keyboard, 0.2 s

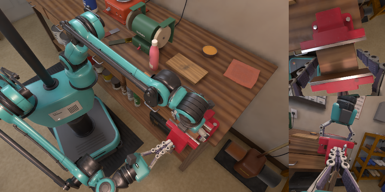R 74 634 193, 82 0 57, 57 0 -82, 0. L 166 649 269, 18 97 18, 70 0 -71, 114. Camera 730, -2 84 55, 100 2 0

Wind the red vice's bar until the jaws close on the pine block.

R> d2 r1 s1 L> a6 r31 s1
